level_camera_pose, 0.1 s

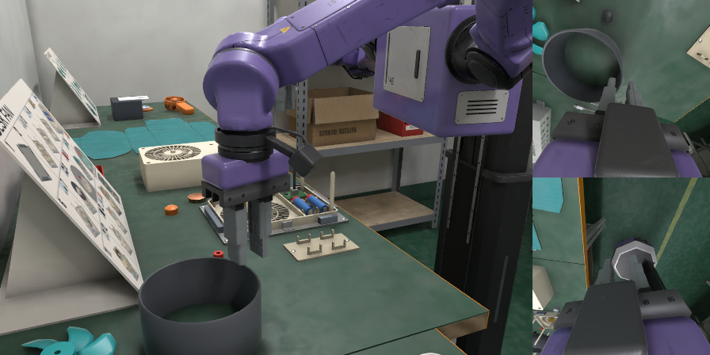R 55 245 1379, 0 100 0, 75 0 67, 31. L -25 267 509, 0 100 0, 80 0 60, 22. Base. Camera 1163, 0 32 95, 100 1 0
R514561595500600500575500567031 L494567377500600500580500560022 B500500500

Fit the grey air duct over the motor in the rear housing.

L494572377500600500579500561022
